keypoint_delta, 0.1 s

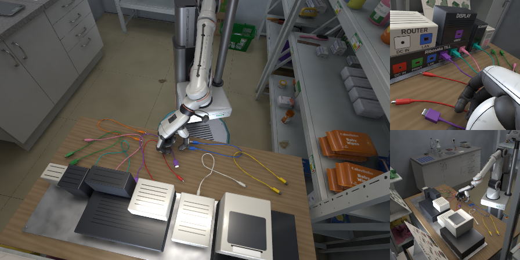R -49 778 414, 11 94 -32, -95 0 -32, 16, tips 24 40 154, 25 93 156, 9 62 106, -14 57 93, -30 56 84. Base. Camera 810, 5 82 57, 100 -5 0

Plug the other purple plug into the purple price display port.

R502502493504498499495498496t500499500i500499500m500500500r500500500l500500501 B500500500
